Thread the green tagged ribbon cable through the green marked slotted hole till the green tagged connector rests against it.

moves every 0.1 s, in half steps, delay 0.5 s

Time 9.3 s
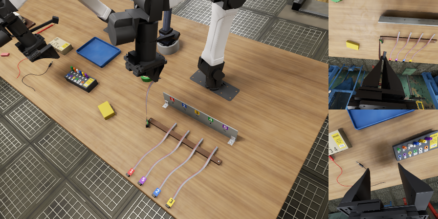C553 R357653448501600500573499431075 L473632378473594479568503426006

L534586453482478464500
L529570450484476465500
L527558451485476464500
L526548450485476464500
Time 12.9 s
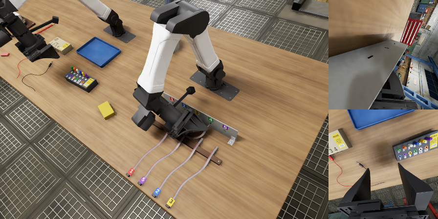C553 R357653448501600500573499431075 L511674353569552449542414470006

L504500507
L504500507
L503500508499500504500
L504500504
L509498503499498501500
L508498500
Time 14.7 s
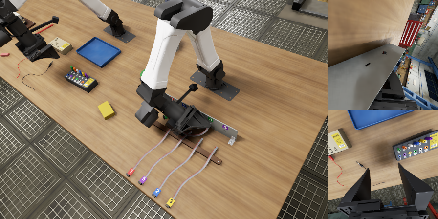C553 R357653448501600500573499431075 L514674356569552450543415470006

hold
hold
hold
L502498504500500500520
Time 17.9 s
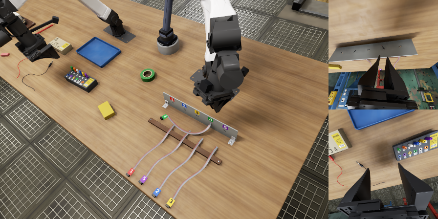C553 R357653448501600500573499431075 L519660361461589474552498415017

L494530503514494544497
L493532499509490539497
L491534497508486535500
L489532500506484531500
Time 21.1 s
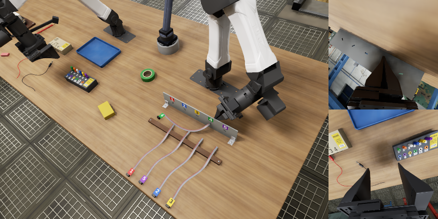C553 R357653448501600500573499431075 L516675359420554473551536422000

L545504529510508484500
L559498534512508478500
L572492541513506471500
L577490546516504468500
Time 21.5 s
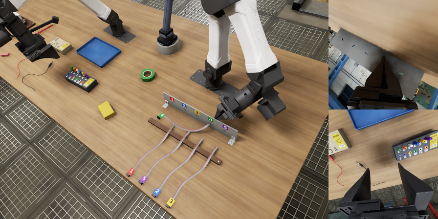C553 R357653448501600500573499431075 L516675359420554473551536422000

L579490550516500468500
L578492552516496471500
L575494555516492474500
L573498556516486474500
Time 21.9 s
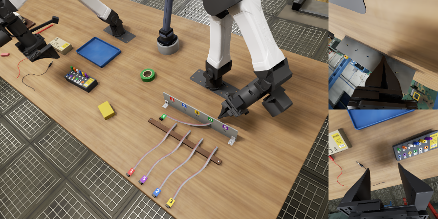C553 R357653448501600500573499431075 L524675364425563479552536422000

L575500558518482476500
L572504561518476478500
L568506562517470483500
L559508557515470487500
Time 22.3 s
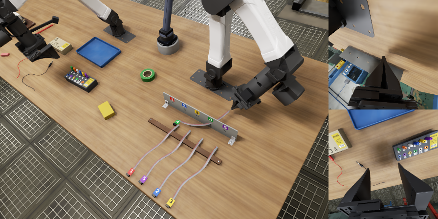C553 R357653448501600500573499431075 L536674372437577486558534426000

L551508548512474490500
L539506534507484493500
L533506526
L529504516
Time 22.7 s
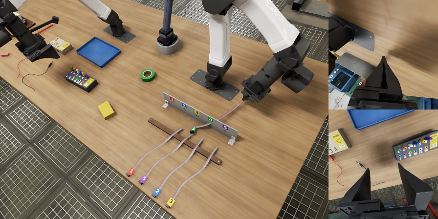C553 R357653448501600500573499431075 L548675383449585488571534438000

L527504515
L529504513
L527504515
hold
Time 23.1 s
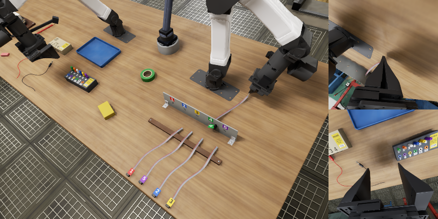C553 R357653448501600500573499431075 L555676391455588487580534451000

hold
hold
hold
hold
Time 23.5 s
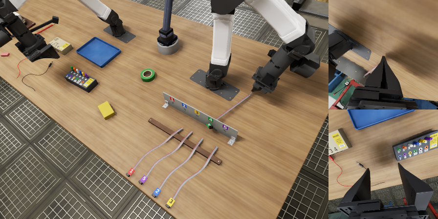C553 R357653448501600500573499431075 L558677393454588486580534451000

hold
hold
hold
hold
hold
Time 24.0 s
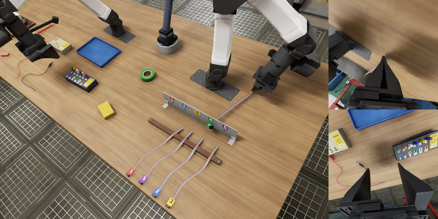C553 R357653448501600500573499431075 L558677393453587485580535451000

hold
hold
hold
hold
hold
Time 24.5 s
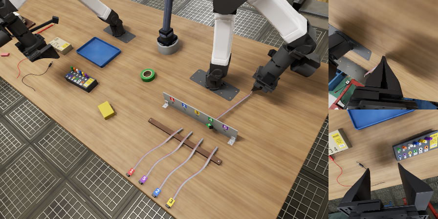C553 R357653448501600500573499431075 L558677393453587485580535451000

hold
hold
L521502507
hold
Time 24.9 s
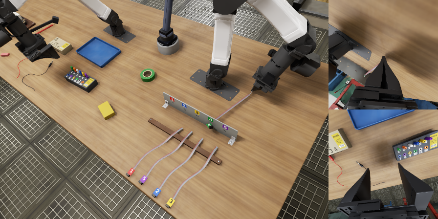C553 R357653448501600500573499431075 L558677393453587485580535451000

hold
L506504497500502494500
L491506489498502496500
L488508489
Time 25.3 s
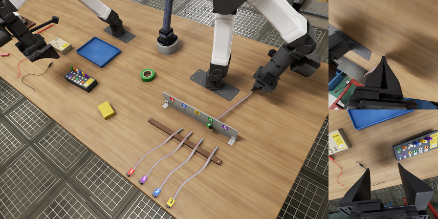C553 R357653448501600500573499431075 L558677393453587485580535451000

L491510492501500493500
L497508494
L497506497
hold
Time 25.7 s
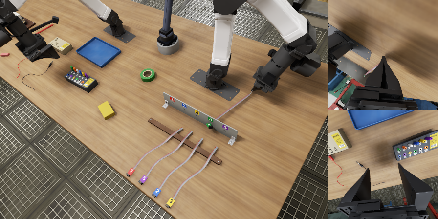C553 R357653448501600500573499431075 L558677393453587485580535451000

L499504499
hold
hold
L496502496
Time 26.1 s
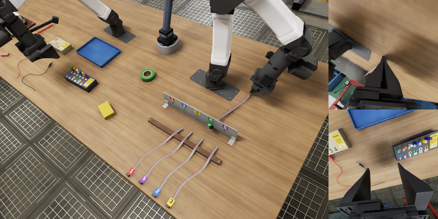C553 R357653448501600500573499431075 L556678391454588485581533451000

L493502493499500499500
hold
hold
hold
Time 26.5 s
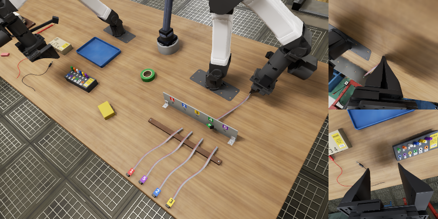C553 R357653448501600500573499431075 L556678391455588485581533451000

hold
hold
hold
hold
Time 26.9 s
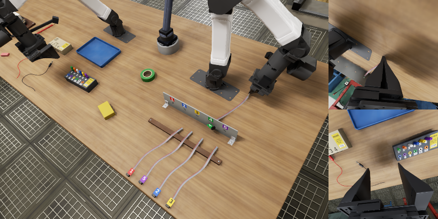C553 R357653448501600500573499431075 L555678390454588485580533451000

hold
hold
hold
hold
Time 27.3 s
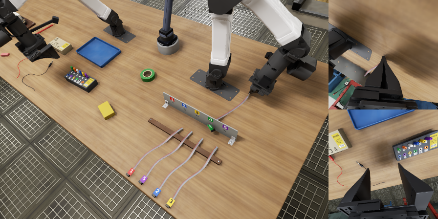C553 R357653448501600500573499431075 L555678390454588485580533451000

hold
hold
hold
L499500499500500500519
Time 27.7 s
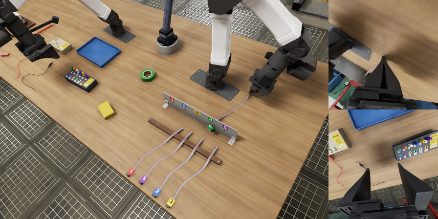C553 R357653448501600500573499431075 L555678390454588485580533451000

L500498500500500500525
L510486498
L525474494494500489505
L525458491495502482500
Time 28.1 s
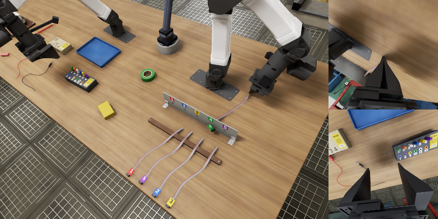C553 R357653448501600500573499431075 L555678390454588485580533451000

L521448490497506475505
L515444490499508469500
L515442490499510466505
L515442490499510463500
